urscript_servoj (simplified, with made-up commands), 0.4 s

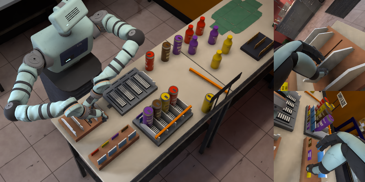R joints 87 71 -51 98 127 -82 13, 552 -178 182, 0 0 -100, 52 85 0, 46, tips 13 10 104, 20 68 105, 5 69 105. L joints 119 30 -97 99 119 -36 4, 416 -138 70, 0 0 -100, 0 100 0, 19, tips 12 -24 104, 20 -55 105, 5 -55 105. Torso joints 178. Base. Camera 1225 -535 1511, -42 38 -82, 68 74 0
right: servoj([1.5178, 1.2408, -0.8941, 1.7110, 2.2234, -1.4262, 0.2182])
right: rq_move(108)
right: set_thumb([0.013, 0.010, 0.104])
right: set_index([0.020, 0.068, 0.105])
right: set_middle([0.005, 0.069, 0.105])
left: servoj([2.0753, 0.5253, -1.6901, 1.7227, 2.0798, -0.6245, 0.0783])
left: rq_move(196)
left: set_thumb([0.012, -0.024, 0.104])
left: set_index([0.020, -0.055, 0.105])
left: set_middle([0.005, -0.055, 0.105])
set_torso([0.178])
set_base([0.000, 0.000, 0.0000])

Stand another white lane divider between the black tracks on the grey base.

right: set_thumb([0.012, 0.009, 0.104])
right: set_middle([0.005, 0.070, 0.105])
left: servoj([2.0671, 0.5206, -1.6979, 1.7219, 2.0621, -0.6117, 0.0806])
left: set_thumb([0.012, -0.023, 0.104])
set_base([0.000, 0.000, -0.0001])
